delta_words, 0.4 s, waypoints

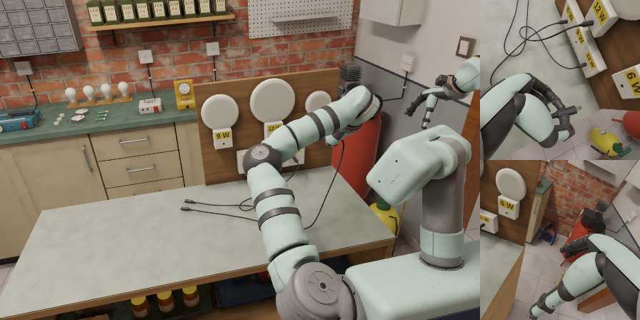R 477 402 889, -38 93 -1, 0 1 100, 81, tips 13 -10 103, 18 89 104, 3 90 105. L 273 466 917, 42 54 73, 72 -68 9, 3, tips 15 -26 91, 16 -45 93, 6 -38 52. Base. Camera 677, -3 50 87, 100 6 0

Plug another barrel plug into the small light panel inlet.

R left 2 up 4 near 8 tipaway 0 L left 2 up 4 near 7 tipaway 0 close 3t502491496i502509494m500500500 B525488500
